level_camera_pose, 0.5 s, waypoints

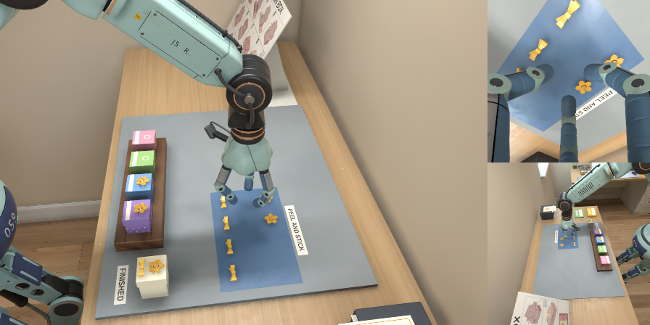R 11 599 588, 0 100 0, 93 0 36, 37, tips 0 -27 147, 23 13 147, -23 13 146. Base. Camera 673, 1 66 75, 100 -1 0
R503650397500600500593500536037t500500500i500500500m500500500 B500500500

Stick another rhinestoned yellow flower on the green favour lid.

R516657395501600499591500542037m499500500 B500499500
